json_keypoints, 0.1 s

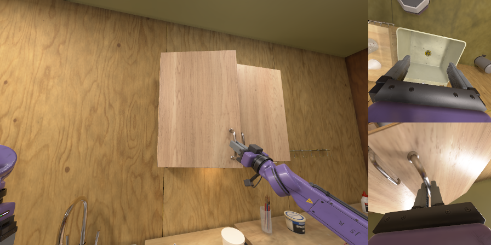R 619 -362 621, 88 12 46, -14 99 1, 12. L 497 337 378, 0 0 -100, 0 100 0, 94. Camera 132 -19 643, 97 -22 14, -23 -97 0
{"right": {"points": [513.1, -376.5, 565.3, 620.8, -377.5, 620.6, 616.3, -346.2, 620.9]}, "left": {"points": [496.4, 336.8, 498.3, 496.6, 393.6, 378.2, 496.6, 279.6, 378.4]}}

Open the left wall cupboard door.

{"right": {"points": [452.2, -334.2, 564.2, 558.7, -336.8, 620.5, 557.2, -316.8, 620.6]}, "left": {"points": [490.2, 368.1, 471.1, 490.3, 425.1, 351.1, 490.3, 311.1, 351.1]}}
